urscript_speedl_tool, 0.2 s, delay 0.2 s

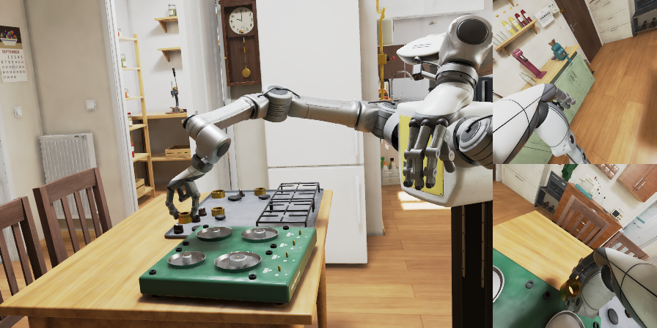R -209 394 1428, 1 100 1, -95 1 30, 31, tips 15 27 134, 25 75 135, 6 74 135, -11 47 60. L 292 187 827, 0 100 1, 69 0 72, 104, tips 9 10 133, 25 -112 135, 6 -113 135, -11 -113 131. Base. Camera 539, -1 18 98, 100 8 0

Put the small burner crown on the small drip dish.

speedl(in_tool([0.231, -0.063, 0.012, 0.00, -0.01, -0.59]), a=5) # right
rq_move(215) # right
set_thumb([0.000, 0.000, 0.000]) # right
set_index([0.000, 0.000, 0.000]) # right
set_middle([0.000, 0.000, 0.000]) # right
set_ring([0.000, 0.000, 0.000]) # right
speedl(in_tool([-0.001, -0.001, 0.001, 0.00, 0.00, 0.00]), a=5) # left
rq_move(0) # left
set_thumb([0.000, 0.000, 0.000]) # left
set_index([0.000, 0.000, 0.000]) # left
set_middle([0.000, 0.000, 0.000]) # left
set_ring([0.000, 0.000, 0.000]) # left
set_base([0.000, 0.000, 0.00])
